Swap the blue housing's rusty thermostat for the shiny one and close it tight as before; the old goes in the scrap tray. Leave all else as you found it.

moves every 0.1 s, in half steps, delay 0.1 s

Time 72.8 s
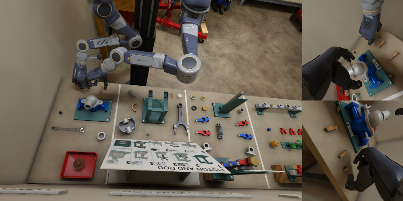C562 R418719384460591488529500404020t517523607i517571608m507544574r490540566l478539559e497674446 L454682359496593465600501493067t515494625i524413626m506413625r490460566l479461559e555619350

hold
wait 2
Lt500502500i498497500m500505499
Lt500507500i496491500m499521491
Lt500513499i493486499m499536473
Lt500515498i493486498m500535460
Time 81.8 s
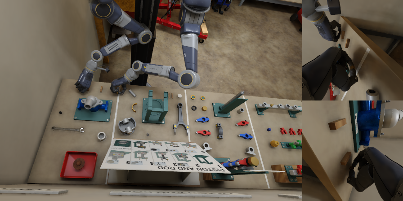C562 R418723378430571489515500401002t518534606i518559608m506544567r490542560l478540554e510663446 L477724372492582443599500486000t518464606i519444608m506456567r490459560l479460554e568650359

R504506502e500500504
R505506503e503498499
R504506502t500503499i501497498l501500501e504498493
Ri501496499e504500493 Lt501497500i501503499r500499500
Rt500504499m500500499r500500499l500500499 Lt501497499m500499499r500499499
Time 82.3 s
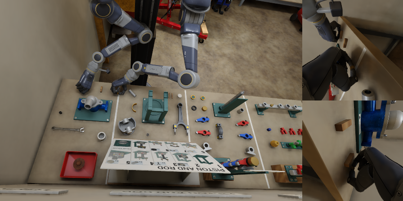C562 R418725378428569489515500401002t517534606i518558607m506544567r490542560l479540554e511663446 L477725372492582443599500486000t518465606i519444607m506456567r490459560l479460554e568651360

R501502503i501496498m500500498r500500498l500501498 Lt501496499i501504499m500499498l500499499
Rt501505498i500496498m500500497r500501497 Li500504498m500499497r500499498l500499498
Rt501503498i500497498m500500498r500500498 Lt500497499m500500498l500500499
Rt500501500i500499500m500500501r500500501l500499501 Lt500499499i500501499m500500501r500500501l500501500
Rt500499500i500501500m500500502 Lt500501500i500499500l500501501
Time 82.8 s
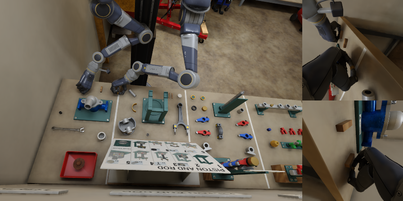C562 R418725378428569489515500401002t516534606i518558607m507544564r490543557l479541552e511663446 L477725372492582443599500486000t518464606i519444607m506455565r490458558l478459552e568651360

Rt500497500i500502500 Lt500502500i500497500
Rt500496500i500504500 Lt500504500i500496500m500500501
Rt500495501i500505501 Lt501505501i500495501
Rt500495500i499509501m500500504r500498503l500500502 Lt500510502i499489501m500500502r500501503l501501502
Rt501497500i499509501m500500506r500499504 Lt500510502i498488501m500501505r500501505l501502503
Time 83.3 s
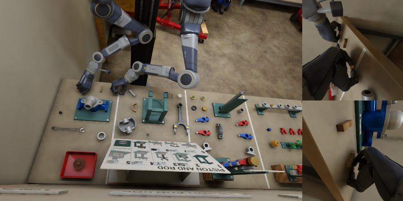C562 R418725378429569489515500401008t516530606i519561607m506544566r490542559l478540553e511663446 L477725372492582443599500486004t518468606i519441607m506456566r490458559l478460553e568651360

Ri499507501m500500506r500499505 Lt500509502i498490501m500500505
Ri499504500m500500504r500500504l500500502 Lt500505500i498494500m500501505r500501503l500500502
R500498500 L500498500t501500500i499499500m500500504r500500503l500499503
R502484501t500501500l501499504 L502484501t501492498i501508498m500500501r500500501l500499502
R501468503499500497500t501504499i501495499m500500499l501499502 L502468501502498501500t501482494i503517493m500500497r500500498l500499499
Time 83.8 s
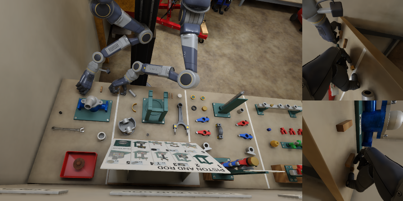C562 R418725378429569489515500401016t517527606i517570608m506544573r490541565l478540557e511663446 L477725372492582443599500486020t517477607i517429607m506457573r490460565l479461557e568651360

R501468503498504486500t501509497i502490497m500500497r500500497l501500499 L502472501506488501500t502476489i504522488r500500497l501500497
R502476505499508470500t500499500i500498500m500500501r500499501l500500501e512506439 L502482501510476503500t500504502i499496503m500500502r500500501l501500502
R501486507500510460500e499518430 L499492502516464503500t499513505l500500502
R501492507499512453500i499503502e478532440 L500496500520456505500l500500502
R500492509500514449500e462540455 L499498502520452505500l500500501
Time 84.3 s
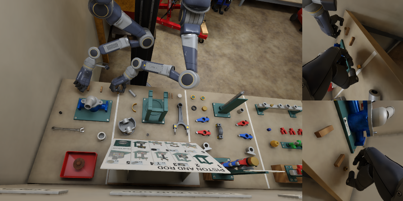C562 R420719379443582492510497401011t517529606i518566607m507544574r490540566l479539559e513663435 L478720372500586449600502503006t518468605i519437607m506457574r490460565l479461559e569652361

R499494511500514449500 L499498502520452505500
R502494510498512450500e436550493 L499498502518452504500
R503496508499512448500e431550504 L500498500514450503500
R503494508499514448500 L502500501510448503500
R502496510500514449500 L502500501507448504500e464528532
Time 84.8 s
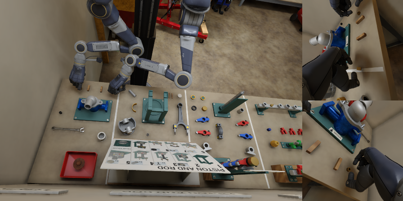C562 R421718381487599495495495400013t517527606i517567608m506544574r490540566l479539560e499676429 L478720373515594470587502548014t517473606i517433608m506456574r490460566l479461559e566664370

R502498510500512451500e432532502 L501500503504448502500
R501498507499512453500 L500498500501448498500
R502498505498510463500 L502498501499450497500
R502498505499506475500 L501500503499450497500
R503498504500502487500 L503500504499448497500e446502518
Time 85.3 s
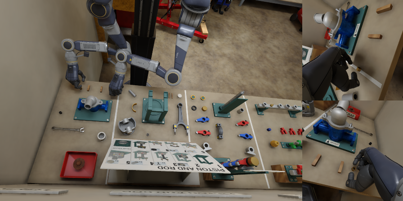C562 R423717383532595493481499402013t517527606i517567608m506544574r490540566l479539560e481684428 L479720373527595485549500587014t517473606i517433608m506456574r490460566l479461559e551671380

L504500502498452499500
L502498501498462499500
L502498501498474499500
L502498501498488499500
hold
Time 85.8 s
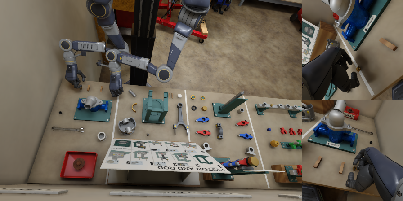C562 R423717383535593493481500402013t517527606i517567608m506544574r490540566l479539560e480684428 L479720374532595495515500599014t517473606i517433608m506456574r490460566l479461559e542671383

L502498501500500500500
hold
L501502503
L502514505500504500500
L504526506500508500500
L503528504
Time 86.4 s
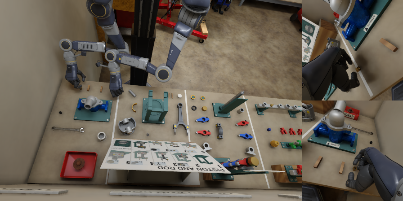C562 R423717383535593493481500402013t517527606i517567608m506544574r490540566l479539560e480684428 L479721374532594495516500599014t517473606i517433608m506456574r490460566l479461559e543671383

L503524504
L501512503
hold
L501502503
hold
Lt500496500i500504500
Lt500495500
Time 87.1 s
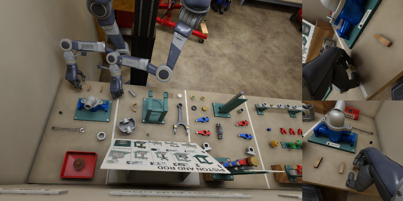C562 R424717383535593493481500402013t517527606i517567608m506544574r490540566l479539560e480684428 L479726374532594494518500598013t517473606i517434607m506456574r490460566l479461559e544672384

Li500504500
Li500504501
Lt500498500i500504501
Li500504501
Lt500497500i500504500
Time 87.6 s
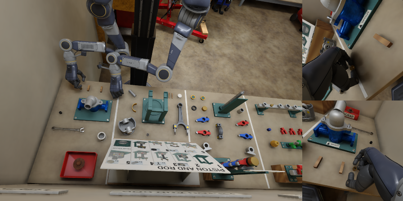C562 R423717383535593493481500402013t517527606i517567608m506544574r490540566l479539560e480684428 L479726374532595494518500598006t517468606i518439607m506456574r490460566l479461559e543672384

Lt500499500i500500501
Li500502499m500500499r500500499l500500499
Lt501497498i501504498m500500497r500500497l500500497
Ll501500497
L505500503t501496498i501504499m500500497r500500497
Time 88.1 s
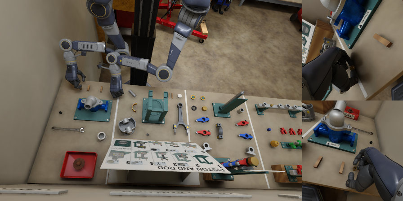C562 R423717383535593493481500402013t517527606i517567608m506544574r490540566l479539560e480684428 L479726374532595494518500598003t517467606i518441607m506456573r490460565l478461558e543672384

L506496501m500500497r500500497l501499498
L506486501m500500497l501500498
L502476501500500504500m500500497r500500497l500500498
L497480501501500516500t500499500i500502500m500500497l500500498e521502493
L495490502505498527500r500499498l500499499e538510499
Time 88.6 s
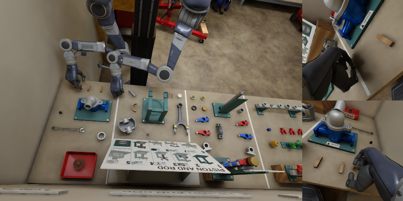C562 R423717383535593493481500402013t517527606i517567608m506544574r490540566l479539560e480684428 L480723374531595494518500598002t518466605i519441607m506456568r490460561l479460555e545672384

L494498504507498535500r499498500l500499500e553518510
L493500505507498541500t500498500i500503499m500500501
L491500505506498543500
L491500505505500540500
L489502504505500540500e559518533
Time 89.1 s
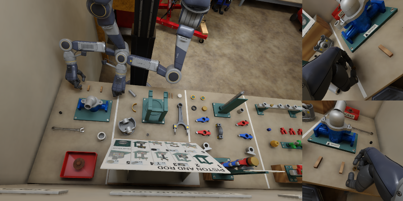C562 R424717383535593493481500402013t517527606i517567608m506544574r490540566l479539560e480684428 L476722375498600500516500599002t518466606i518442608m506456567r490458560l479459554e559677387

L489502504507498541500e559516538
L490502502507498541500e558514542
L489502504507498541500e553508533
L491502505506498538500
L492504503504498533500
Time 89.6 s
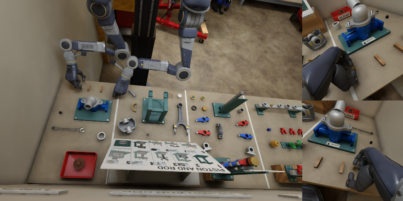C562 R424717383535593493481500402013t517527606i517567608m506544574r490540566l479539560e480684428 L471723376460591506515500599002t518466607i518442608m506456567r490458560l479459554e575681397

L495510502503500521500
L499516502502500510500
L504514502
L506508501
L506504501
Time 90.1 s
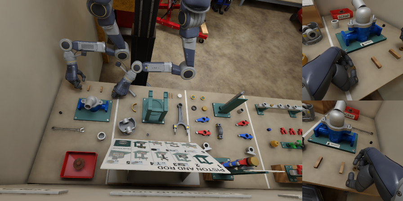C562 R424717383535593493481500402013t517527606i517567608m506544574r490540566l479539560e480684428 L469725376445583508514500599002t518466607i518442608m506456567r490458560l479459554e580681399

L506504501
Lt500497498i501503498
Lt500497499
Lt500498499i500502499
Lt500497499i500503499
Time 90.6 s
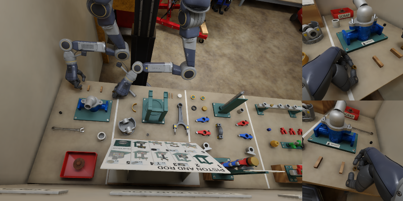C562 R424717383535593493481500402013t517527606i517567608m506544574r490540566l479539560e480684428 L470726376445583508514500599002t518466606i519442608m506456567r490458560l479459554e581680398

R499500502 Lt500498499i500502499
R494510495500502500500 Lt500499500i500501500
R489520486 Lt500501500i500499500
R486528482 L502500501498498495500t500503500i500498500
R486532482 L502498501497496488500t500504501i500496500
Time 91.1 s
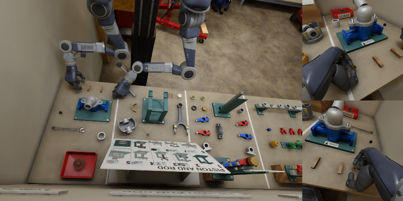C562 R422719381535593493480500402013t517527606i517567608m506544574r490540566l479539560e479684428 L470726376445583508514500599002t518466606i518442608m506456567r490458560l479459554e581680398

R492530489 L501498503499496484500t500505501i500495500
R496522498 L501500503498496486500t499506500i499493500m500500503r500500502l500501502
R499512502 L501500503500498491500t499505500m500500505l500501504
L503500504t499505500m500500505
Lr500500502l501501503
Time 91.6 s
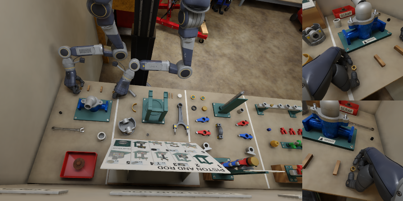C562 R420726378536593493480500402013t517527606i517567608m506544574r490540566l479539560e477685428 L471726376455589506511500599013t517473606i518434608m506456570r490458561l478460556e576682402

Lm500500502r500500502l501500502
Rt500499501 L499500502r500500502
L493500501t500499500i500501500r500501503l500500501
L488500501t500496499i500503499m500500499r500501501l500500499
Li500504499m500500497r500500497l500500497
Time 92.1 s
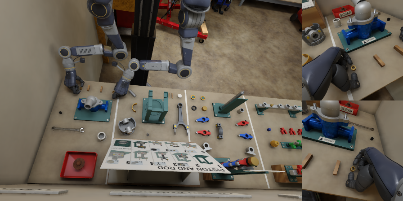C562 R420726378535593493480500402014t517527606i517567608m506544574r490540566l479539560e477685428 L470726376455589506511499599015t517475606i517434608m506457574r490459565l479461559e576683402

Ri500501500 Lt500497499i500502499r500500497l501500497
Lt500499500m500500497r500500497l501499497
Lt500501501i499497501m500500502r500501503l500500502
Rt500504500i500496500 Lt500498501i500503501m500500504r500501504l500501504
Rt500505500 Lt500496501
Ri501495500
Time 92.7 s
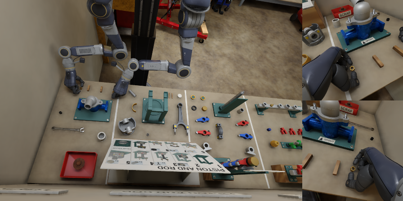C562 R420726378535593493480500402012t518528606i517565608m506544574r490540566l479539560e477685428 L470726376455589506511499599009t517471606i518437608m506457573r490460565l479461559e575683403

Ri501495500 Lt500496500i500505500
Ri501495500
Rt500501500i500495500 Lt500499500i500501500
Rt500502500i500495500 Lt500500499i500502499m500500499r500500499l500499499
Rt499504500i500495500 Lt501497498i501504498m500500497r500500497l501500497
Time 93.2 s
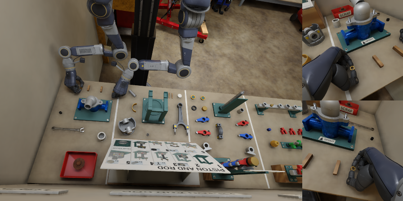C562 R420726378535593493480500402004t518532606i518558608m507544574r490540566l479539560e477685428 L470726376455589506511499599004t517468607i518440608m506457574r490460566l479461560e575683403

Rt500501499i500499499r500501499 Lt500499498i500502498l501500497
Rt500503498i500497498m500500497r500500497l500500497 Lt500498499i500502499m500500497r500500497l501500497
R501500503i501497497l501500497 L501498503m500500497r500499497
R501488503t500503499i500497499m500500497r500500497 L501488503m500500497l500499498
R504472502t500502500m500500497r500500497l501501498 L501472503t500499500
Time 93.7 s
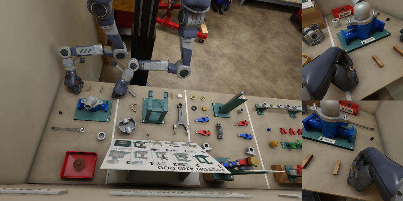C562 R420726378535593493480500402003t518533606i518558608m507544572r491540564l479539557e477685428 L470726376455589506511499599003t518467606i518441608m507457570r490460562l479461556e575683403

R506448496500498500500t500501500m500500497l500500498 L501448503
R510428494500496500500m500500497r499501498l500501498 L502426501e492498489
R512414488500494500500 L500412496e483494476
R518410477500492500500 L494408486e474490463
R524424456500488500500t500502499 L483424463e466480443
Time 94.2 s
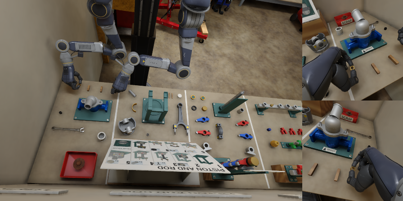C562 R422708376535594494483500401003t518533606i518558608m507544568r490541561l479540555e472686429 L469708375455589506511499599004t518467606i518441608m507457568r490459561l479460555e571682398

R530442434500484500500i501496498r500501499 L471446437e462470428
R535466419498482499500m500500499l500500499 L464470420e464466429
R538486414498480499500t500501499i500497498 L462486414e469464440
R536496422498482499500i500497498 L465494421e472468453
R530498434498486499500t500502499 L472498435i501504498e477474464
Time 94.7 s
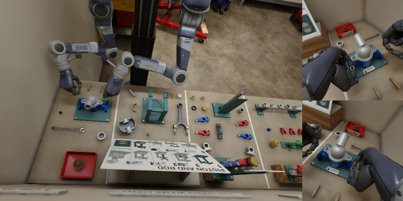C562 R431697356535594500500500400003t518534606i518558608m507544567r490542560l478541554e456687428 L460697355455589506511499599004t518467606i518441608m507457568r490459561l479460555e561673380

R519510456498492499500i501496498 L483510458t500498499m500499499r500499499l500500499e487486480
R511518478500496500500t500503499m500500499r500501499 L493518479m500499498r500499498l500499499e495496496
R505514494t500502499r500501498l500500499 L499514493497498501500l500499498
Rt500501499i500497498r500500499 Li500503499l500500499
R503500504497500501500m500500501r500499501l501500500 Lm500500501l501500500
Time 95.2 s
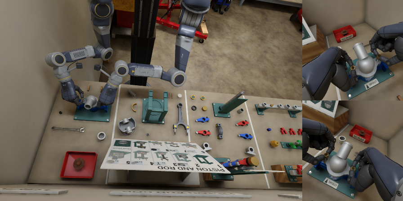C562 R434700347536593503506501400003t518534606i519558608m507544566r490542559l478541553e452686427 L456700346455589505511500599003t518467606i519442607m507456567r490458559l478459554e559671378

R501498503l501500501 Lr500500501l501500501
Rm500500502
R502500501 L504500502
R503506504 L504506502
R503514504 L505514503
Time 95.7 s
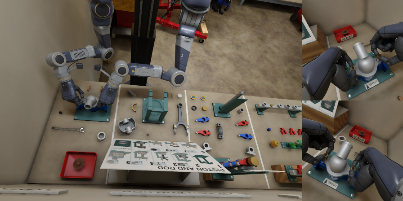C562 R434701347535593502506500400003t518534606i518558608m507544568r490541560l479541554e453687427 L456700347455589505511500599003t518466606i518442608m507456567r490458560l479459554e559671378

R501516503 L505516503
R502514501 L504514502
R502506501500500500500 L502508501
hold
hold
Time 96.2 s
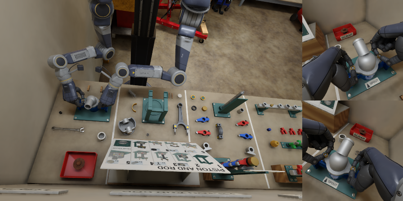C562 R434704347536593502506500400003t518534606i518558608m507544568r490541560l479541554e455687428 L457704347455589505511500599003t518467606i518442608m507456567r490458560l479459554e560672380

Ri500498500 Lt500499500i500501500
Rt500499500i500499500 Lt499500500i500501500
Rt500498500i500501500 Lt500502500i500498500
Rt500497500i500503499 Lt500503501i499497500
Rt500496500i500504499 Lt500504500i499496500
Rt500496500i499504500 Lt500504500i499496500
Rt500499500i499504500m500500503r500500502l500500502 Lt500501499i499497499m500500502r500500502l500500502
Rm500500504l500500503 Li500498500m500501504l500502503
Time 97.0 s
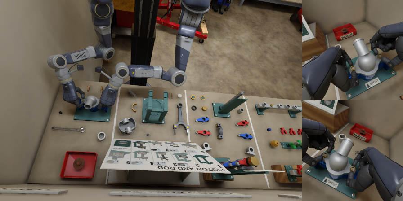C562 R434704347536593502506500400010t518528606i518563608m507544568r490541560l479541554e455687428 L457704346455589505511500599011t517472607i518437608m507456568r490458560l479459554e560672380

R512498503m500500505 L513498502m500501505
R528496502r500500502 L531496500m500500504r500500502l500501503
R531496510l500500502 L535496506
R517498524r500500502 L522498519m500500502r500500502e517506511
R482498523m499500501r500500502 L486498524r500500502l500500501
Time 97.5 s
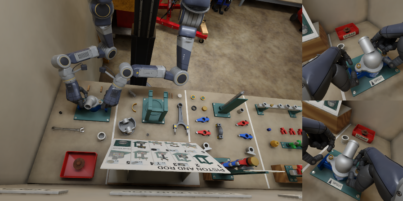C562 R439704348535593502506500400011t518529606i517566608m507544573r490541563l478540558e458687429 L462704347455589505511500599010t517471606i518435608m507456573r490458563l478461558e564674382

R444500510l500499501 L444498519
R437500487r500499501 L436500498r500501501
R456502463i500496499r500499501 L452500474
R510500462r500499501l501499501 L501500461500502500500r500501501
R562498483i500499500 L557498474e550510507
